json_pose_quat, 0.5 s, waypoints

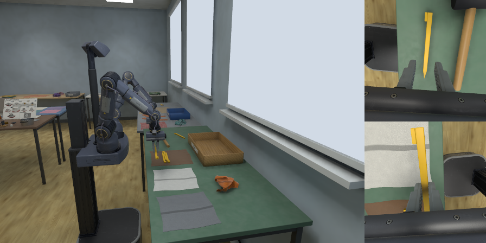R 369 -333 172, 0 0 -100, -100 1 0, 11. L 378 267 120, 0 -1 -100, 100 2 0, 32. Base. Camera 312 -1622 688, 17 95 -25, 99 -17 0
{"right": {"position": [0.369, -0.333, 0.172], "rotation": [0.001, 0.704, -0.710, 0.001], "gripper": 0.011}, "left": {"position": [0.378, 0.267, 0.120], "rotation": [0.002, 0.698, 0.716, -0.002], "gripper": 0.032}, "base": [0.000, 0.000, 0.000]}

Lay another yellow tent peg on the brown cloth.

{"right": {"position": [0.370, -0.333, 0.172], "gripper": 0.000}, "left": {"position": [0.381, 0.270, 0.053], "rotation": [0.000, 0.695, 0.719, 0.002], "gripper": 0.028}}
